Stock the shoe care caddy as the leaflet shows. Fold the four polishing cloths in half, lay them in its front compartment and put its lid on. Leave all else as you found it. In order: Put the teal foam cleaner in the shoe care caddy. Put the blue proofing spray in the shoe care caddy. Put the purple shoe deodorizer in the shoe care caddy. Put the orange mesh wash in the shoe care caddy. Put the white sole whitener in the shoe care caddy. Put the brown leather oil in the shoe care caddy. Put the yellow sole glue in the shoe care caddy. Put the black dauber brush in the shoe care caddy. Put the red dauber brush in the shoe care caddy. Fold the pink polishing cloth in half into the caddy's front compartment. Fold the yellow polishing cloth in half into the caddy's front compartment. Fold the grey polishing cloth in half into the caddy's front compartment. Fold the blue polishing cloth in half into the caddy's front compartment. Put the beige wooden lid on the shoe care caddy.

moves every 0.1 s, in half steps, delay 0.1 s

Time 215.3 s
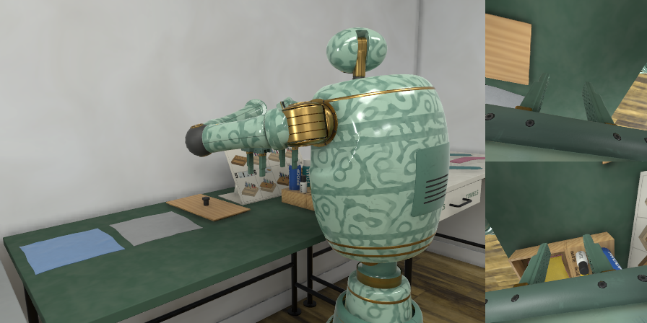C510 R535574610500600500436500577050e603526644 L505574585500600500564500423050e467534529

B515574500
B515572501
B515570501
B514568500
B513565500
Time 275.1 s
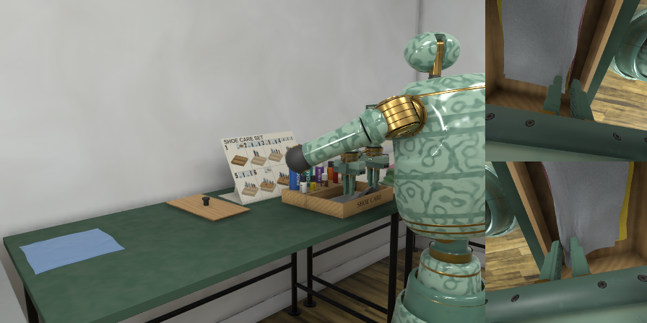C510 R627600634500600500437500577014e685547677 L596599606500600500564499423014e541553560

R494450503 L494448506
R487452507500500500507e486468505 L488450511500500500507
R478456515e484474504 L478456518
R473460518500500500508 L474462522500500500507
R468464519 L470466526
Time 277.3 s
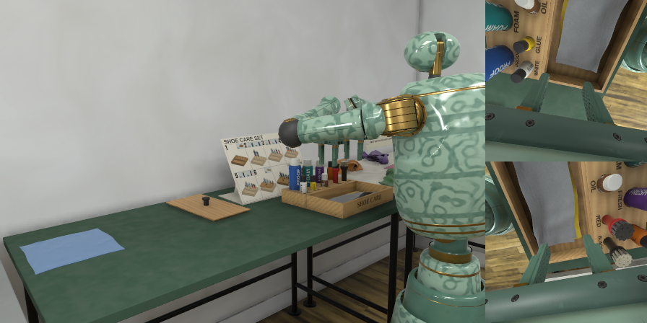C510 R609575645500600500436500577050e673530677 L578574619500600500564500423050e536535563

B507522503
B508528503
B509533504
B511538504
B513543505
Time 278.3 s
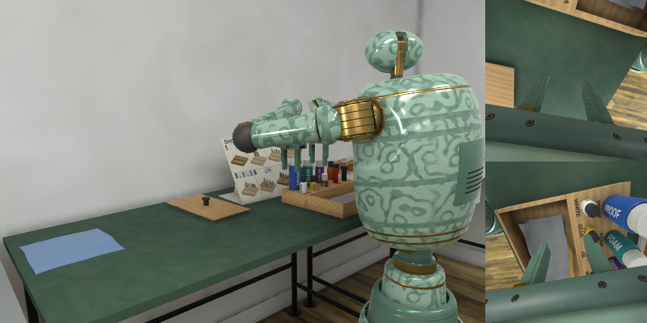C510 R567574625500600500433500575050e633530661 L537574599500600500566500425050e500535542

B519565508
B519568509
B520570508
B520572508
B521573508
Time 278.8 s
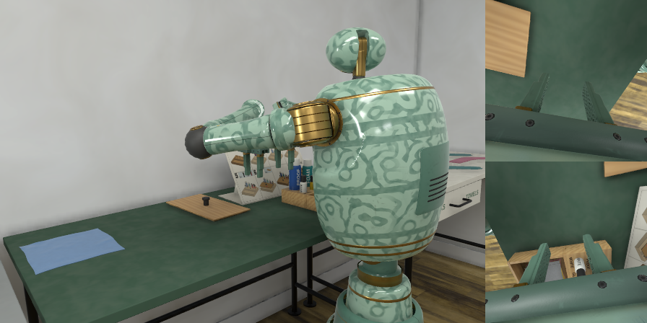C510 R527575605500600500431500572050e589530642 L498574578500600500569500427050e460535518

B521573509
B521573509
B520573509
B520573509
B520572508
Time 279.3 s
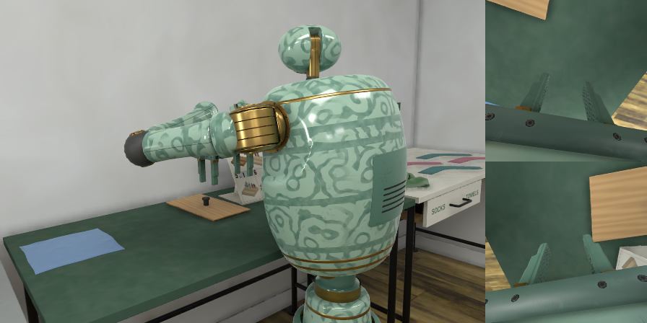C510 R489575584500600500429500570050e549530623 L461574556500600500571500429050e425535495

B520570508
B520568508
B519565508
B518563507
B516559507
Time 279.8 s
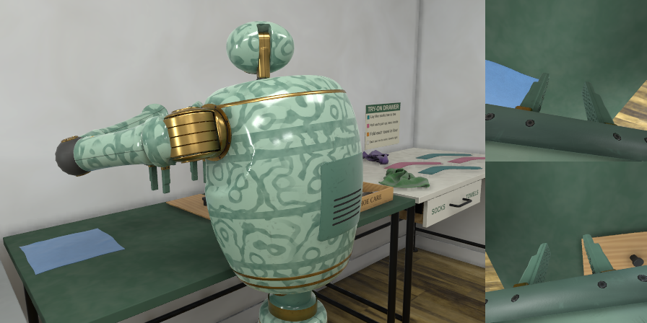C510 R454575564500600500427500568050e514530604 L427574535500600500573500432050e393535473

B516556507
B515552506
B514547505
B512542505
B511538505
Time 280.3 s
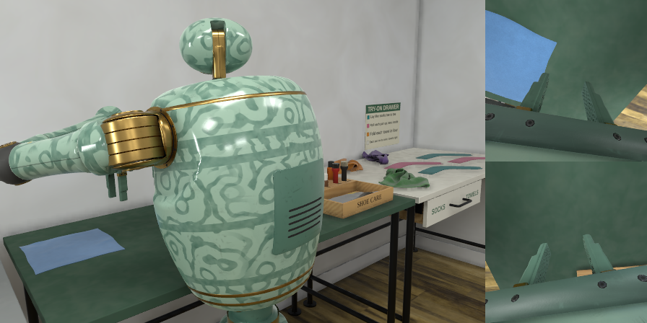C510 R431575549500600500425500567050e492530592 L404574520500600500574500433050e373535459

B509533504
B508528503
B506522503
B505516502
B503511501
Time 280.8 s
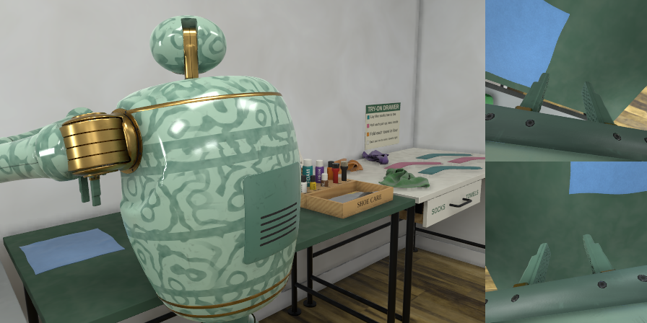C510 R416575540500600500424500566050e475530583 L390574510500600500575500434050e359535448

hold
hold
hold
hold
hold
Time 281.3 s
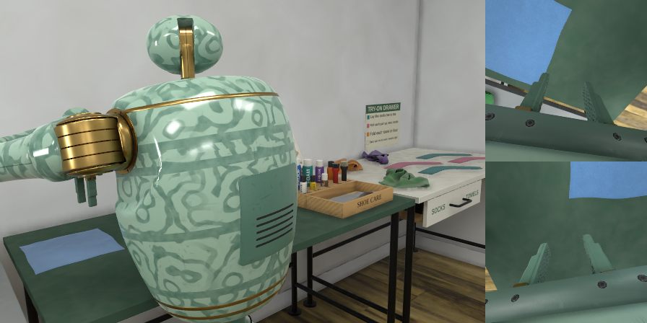C510 R415575539500600500424500566050e473530581 L389574509500600500575500434050e357535446

R494504500 L494504500
R490510504500502500500 L490510504500502500500
R481522507500504500500 L477522508
R470532509500504500500 L464530512500504500500
R462540512500504500500 L454540516500506500500
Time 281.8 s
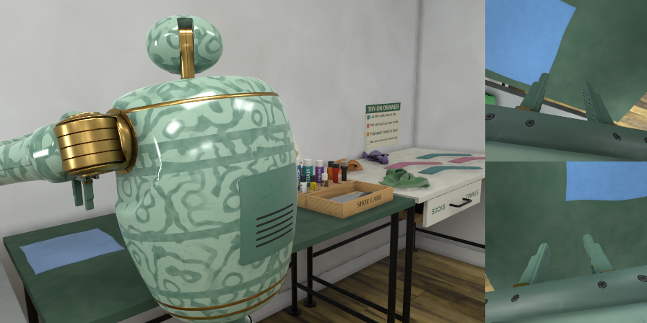C510 R412578540500600500426500567050e472532580 L386578510500600500574500433050e357537446

R457544513500506500500 L451544519500506500500
R454546513500506500500 L449546519500506500500
R453548514501506501500 L447546520501506501500e516546502
R453548514501506501500 L449548519501506501500e518546505
R453548514501506501500 L449548519501506501500e520540509
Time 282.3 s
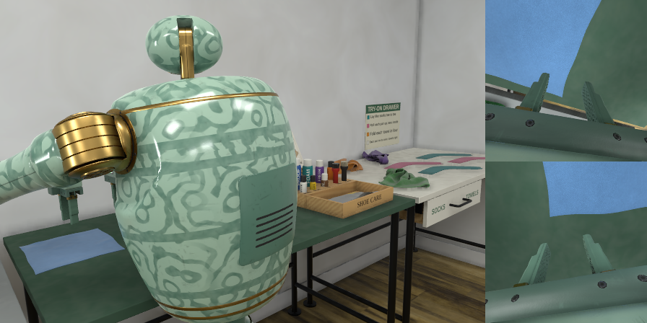C510 R400590544501600500429500570050e466540575 L372590515501600500570499429050e360547445

R454546513500506500500 L449546519500506503500e521532510
R454548513499506501500 L449546519501506501500e519530515
R454548513500508503500 L449546519501506501500
R454548516501508501500 L447548520500506500500
R453546514501506501500 L447546520500506500500
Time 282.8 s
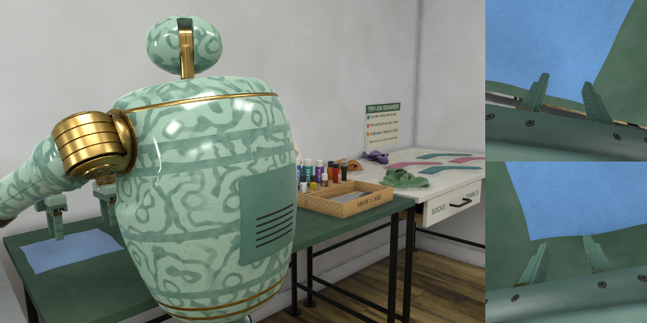C510 R388603548501600500433501575050e458548566 L358602520501600499566499425050e365556449

R454548513501506501500 L450546520501506501500
R459544512501506501500 L454540519
R464538509 L460534516501504501500
R474526508500504503500 L471522511501504501500
R484514504 L483512508
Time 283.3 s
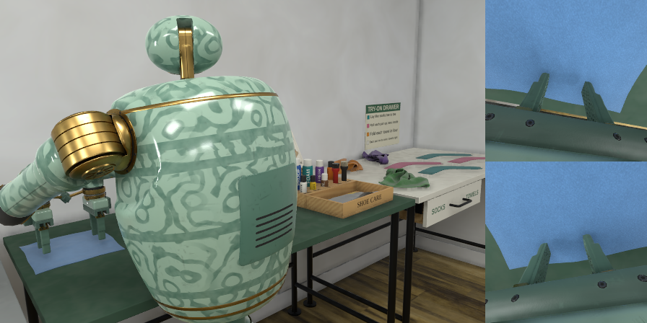C510 R377614551501600500436501577050e449551554 L346613525501600499563498422050e370557456

R493504501 L493504504
hold
hold
hold
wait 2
R500502500 L500502500
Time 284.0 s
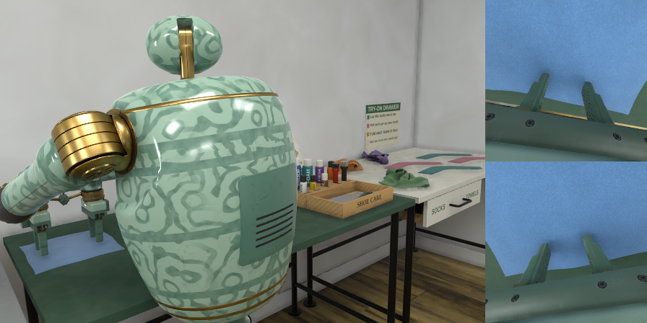C510 R376616552500600500437500578050e448551552 L345615526501600500563499422050e370557458

R500510500 L500508500
R500514500 L500512500
R500512500 L501512499
R500508500 L501508499
L500508500
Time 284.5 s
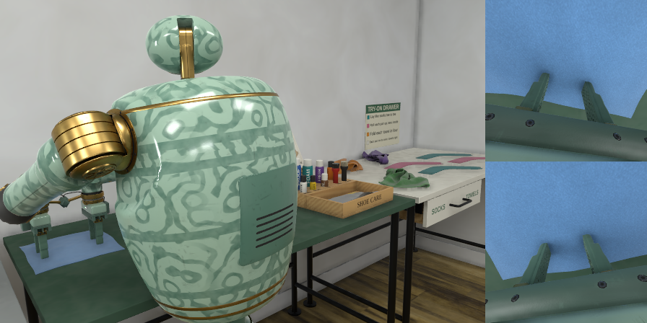C510 R376617552500600501437499578050e447551551 L345617525501600500563499422050e371558459

R500506500499500499500
hold
hold
R500504500 L500506500
hold
L500504500
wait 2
R500504500500500500500
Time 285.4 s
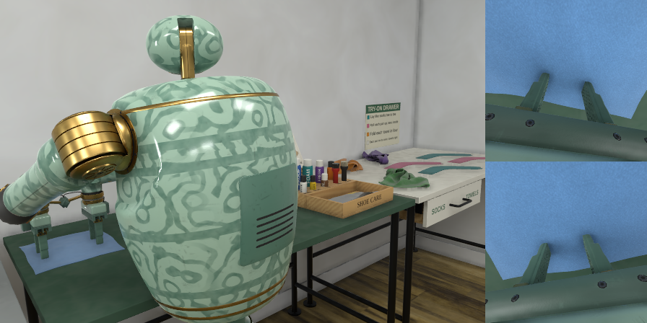C510 R376617552500600501437499578050e447551550 L345617525500600500563500422050e371558459

R500506500503500500500
R500506500503500500500
R500504500
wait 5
R500506500
hold
hold
R500504500500500500494 L500506500500500500493
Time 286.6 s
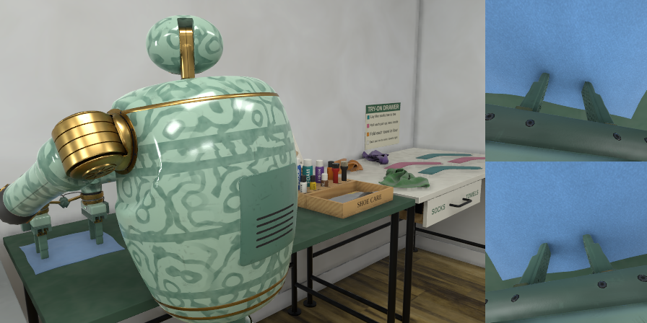C510 R376617552500600502437498578050e447551550 L345617526500600500563500422050e371558459

hold
R500506500 L500504500
hold
R500506500500500500494 L500504500500500500495
R500504500
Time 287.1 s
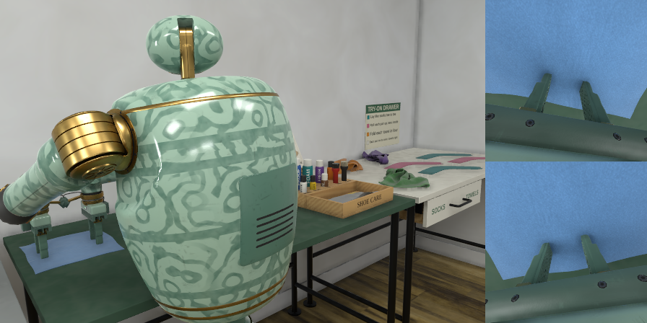C510 R376617552500600502437498578045e447551550 L345617526500600500563500422044e371558459

L500506500
hold
R500506500500500500494 L500504500500500500494
hold
hold
hold
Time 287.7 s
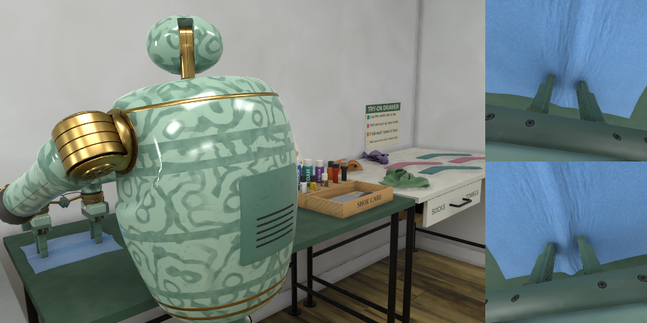C510 R376617552500600502437499578034e447551550 L345617526500600500562500422034e371558459

R500504500500500500495 L500506500499500499494
hold
hold
L501504499500500500500
R500506500500500500494 L501504499500500500495
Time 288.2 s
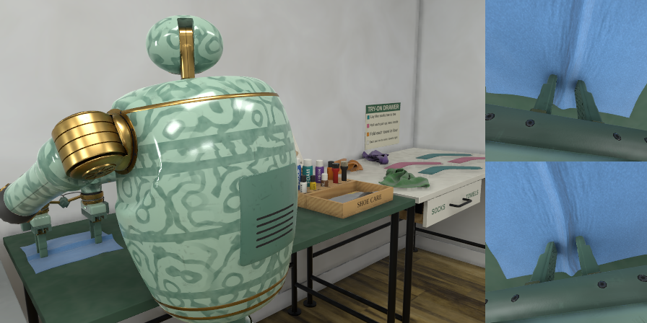C510 R376617552500600502437499578030e447551550 L345617526500600500562500422028e371557459

hold
L501506499
R503504500
R503504500500500500494 L501506499500500500495
hold
R500506500 L500504497
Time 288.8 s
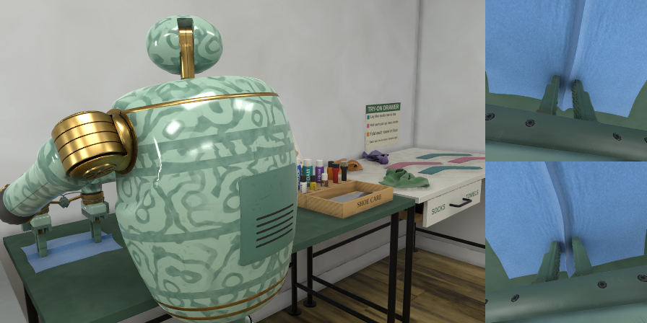C510 R376617552500600502438499578019e447551550 L345617526500600500562500422020e371558458

hold
R500506500501500499494 L499506499499500499494
hold
R501504501
L500504500
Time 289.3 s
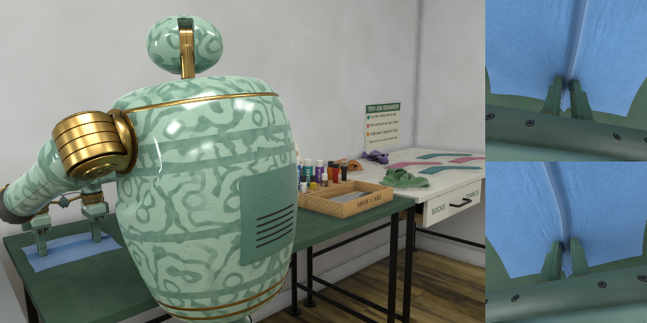C510 R376617552500600502438498578014e447551550 L345617526500600500562500422014e371558459

R501506501500500500495 L500504500500500500496
hold
L500506497
R500504500
R500504500500500500497 L500506497500500500497
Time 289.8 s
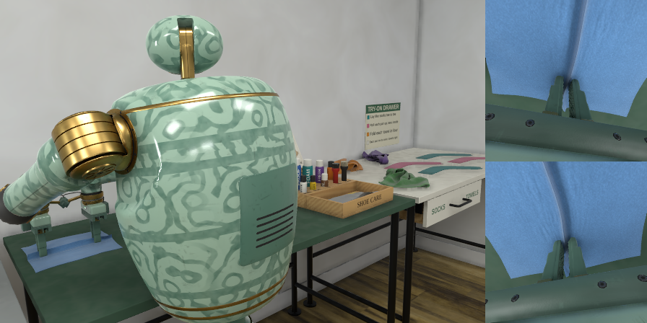C510 R376617552500600502438498578009e447551550 L345617526500600500562500422010e371558459

hold
R501506501500500500505
hold
R500506500500500500495 L501504499497500500495
hold
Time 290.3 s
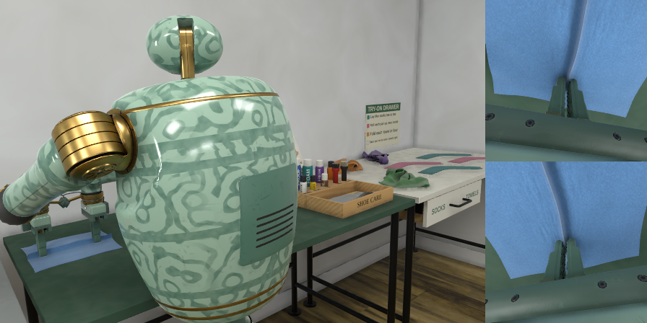C510 R376617552500600502438498578004e447551550 L345617526500600500562500422002e371558458

L500506500
R501504499
hold
hold
R500498500 L499500499
R500490500 L499492499
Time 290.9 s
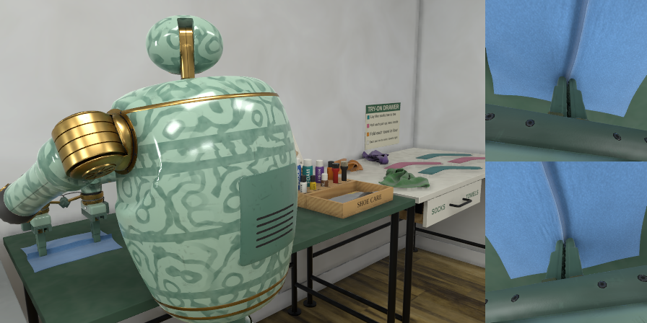C510 R376617552500600502438498578002e447551550 L345617526500600499562500422002e371558459

R501476501 L500476500
R503462500 L501458499
R503452500 L501448499
R501446499 L501444499
R500444500 L500440500
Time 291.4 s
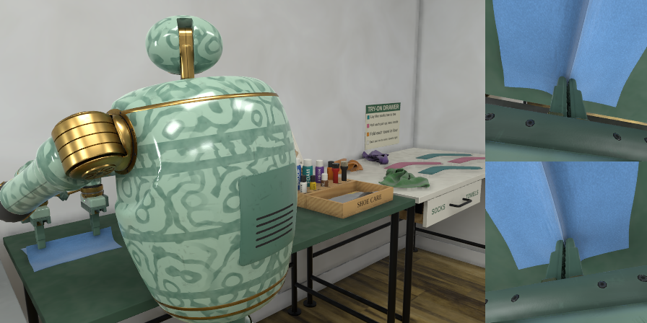C510 R376609552500600502438498578002e448548554 L345608526500600500562500422002e369555458

R501444501499498499500 L501440499
R504446499 L506440497
R509446497 L510442496501498499500
R514446495501498499500 L517446492
R521448493 L527450488500498500500
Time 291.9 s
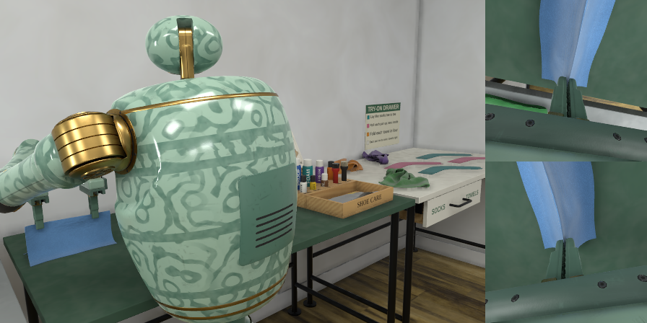C510 R376596552500600501437499578002e448543557 L346594525500600500563500422002e366550457

R529454489500496500500 L536456485500496500500
R534460487 L543462481499496499500
R541468483499496499500 L549472478499496499500
R546472481499494499500 L550478477499494499500
R549476481499494499500 L551480479
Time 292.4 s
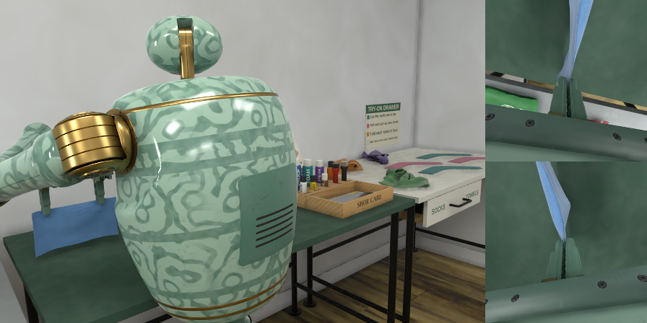C510 R384585549500600502435499576002e453539565 L355584521500600500565500424002e361546451

R549478481499494499500 L554480479500496497500
R551480481 L553480477500494500500
R550480480500494500500 L553480477500494500500
R550480480499494499500 L553480477499494499500
R549480481499494499500 L553480477
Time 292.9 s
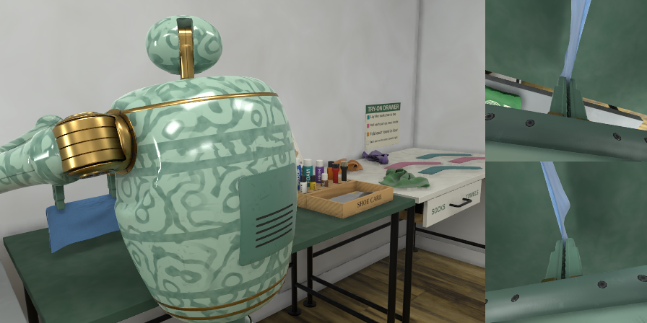C510 R397579544500600501431499573002e461535573 L368578515499600500568501427002e358541446

R549480481 L553480477500496497500
R550482480500494497500 L554480479500494497500e496482496
R550480480500494497500 L554478479500494500500e497482500
R549480481499494499500 L553480477500494500500
R549480481499494499500 L551480479
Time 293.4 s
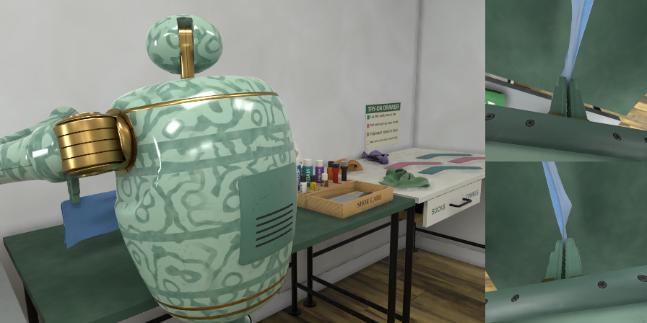C510 R411573539501600501428500569002e469530579 L383573509500600500572500431002e356534444

R549480481499494499500 L550480477499496499500
R544482483e520488512 L546482478499496499500
R537484484500496500500 L540484481499496499500
R526488489 L529488489
R516492493 L519492493500498500500
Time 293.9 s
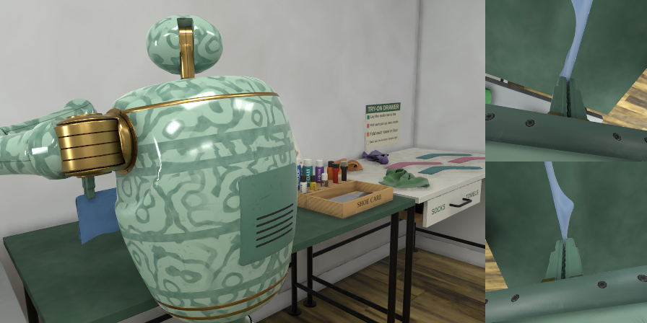C510 R421569535500600500425500566002e474526582 L394568504500600500574500433002e355529445

R509496497
L503498497
hold
hold
hold
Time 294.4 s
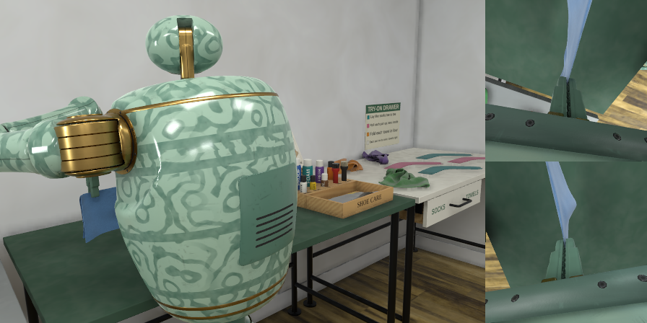C510 R423568534501600500425501566002e474525583 L397567503500600500575500434002e355527445

hold
hold
hold
hold
hold
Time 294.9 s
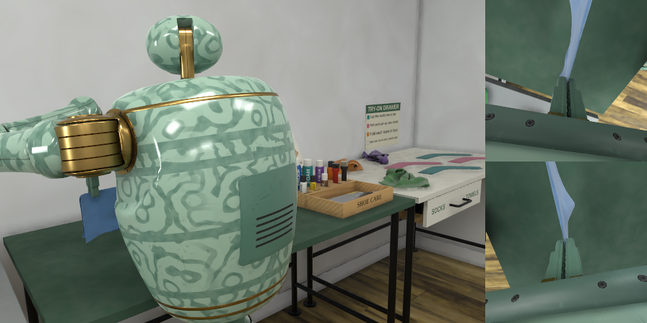C510 R423568534501600500425500566002e474525582 L396567503500600500575500434002e356527445

hold
hold
B499498500
B498494499
B498490499
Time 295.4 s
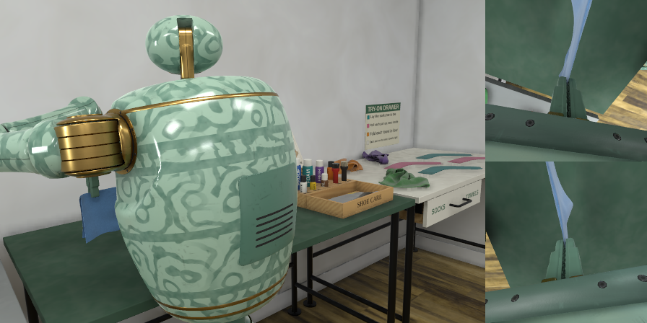C510 R423568534501600500425501566002e475525583 L397567503500600500575500434002e356528446

B497487498
B496483498
B494480498
B493476498
B492473497
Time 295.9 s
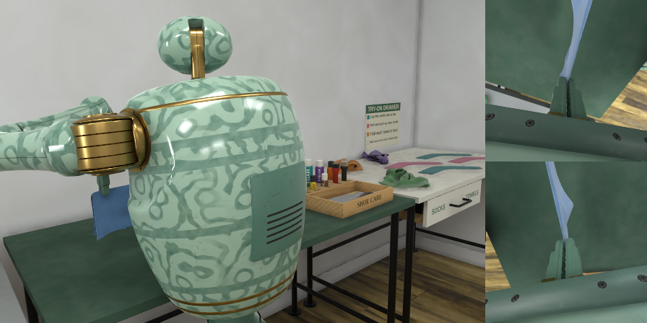C510 R430568539501600500425501566002e482525587 L403568508500600500574500433002e362528451

B492470496
B491467496
B490464496
B490461495
B489458495
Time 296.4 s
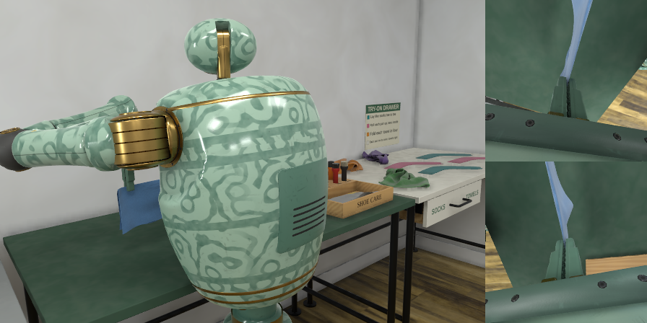C510 R445568549501600500426501567002e498525596 L418568518500600500574500432002e376528462

B488455495
B487453495
B486451494
B486449494
B486447494
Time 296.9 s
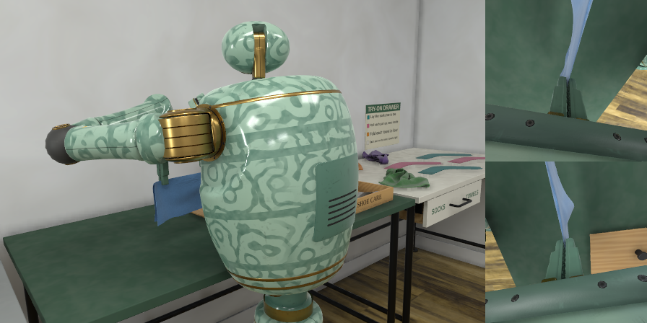C510 R468568563501600500427500569002e521525610 L440567533500600500572500431002e397528477

B485446493
B484445493
B484444493
B484442493
B484441493
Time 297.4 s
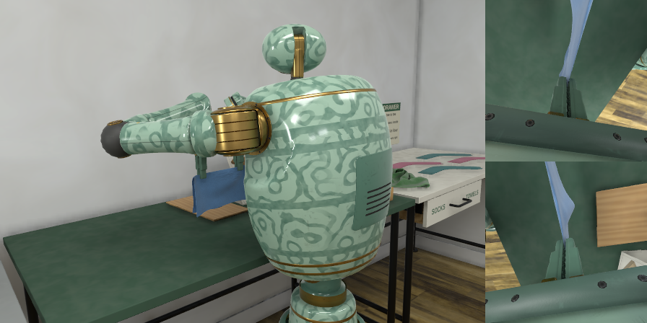C510 R498568582501600500429500571002e556525628 L470567552500600500570500429002e428527500

B484441493
B484441493
B484441493
B484441494
B484442493
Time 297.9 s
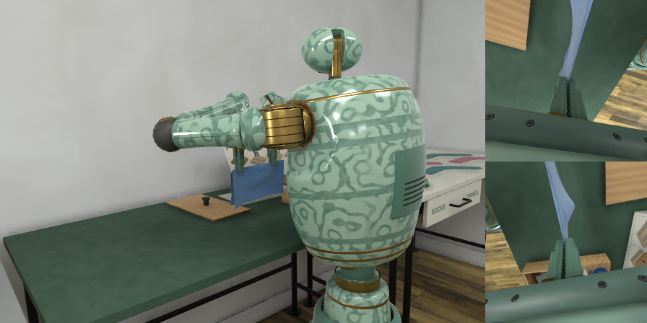C510 R529568599501600500431500573002e587525644 L499567571500600500568500427002e456527519

B484442493
B484443493
B485444494
B485446494
B486447494
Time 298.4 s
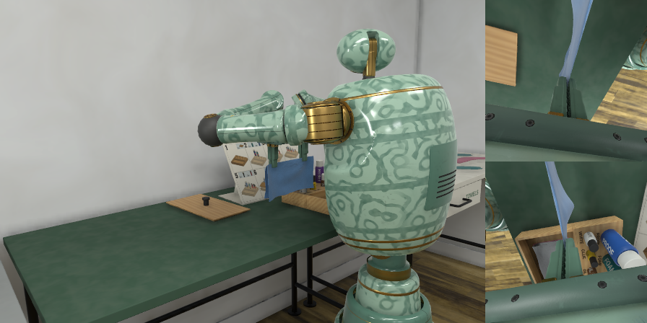C510 R556568614501600500433500574002e612525656 L526567586500600500567500426002e478527533

B486449494
B487451494
B487453494
B488456495
B488458495
